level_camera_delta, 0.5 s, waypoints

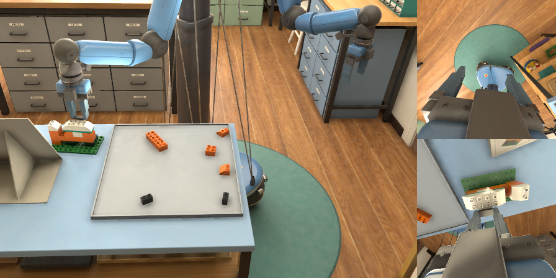R -411 732 1092, 0 100 0, -100 0 7, 31. L 561 691 1331, 0 100 0, -74 0 -67, 94. Base. Camera 1698, 1 60 80, 100 -2 0

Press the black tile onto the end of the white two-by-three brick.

R500508500500500500490 L499500500 B500500500
